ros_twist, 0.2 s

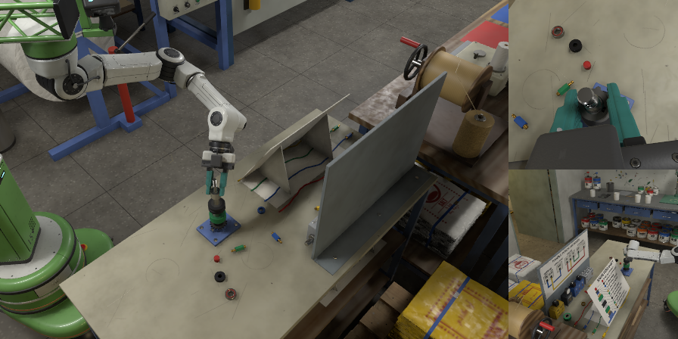R 749 -208 194, -17 -67 -73, -97 24 0, 31. Base. Camera 792 -1134 1231, 6 70 -72, 100 -8 0

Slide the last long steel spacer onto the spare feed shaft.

twist: {linear: {x: -0.004, y: 0.001, z: -0.083}, angular: {x: 0.00, y: 0.00, z: 0.00}}
gripper: {position: 0.000}
cmd_vel: {linear: {x: 0.000, y: 0.000}, angular: {z: 0.00}}
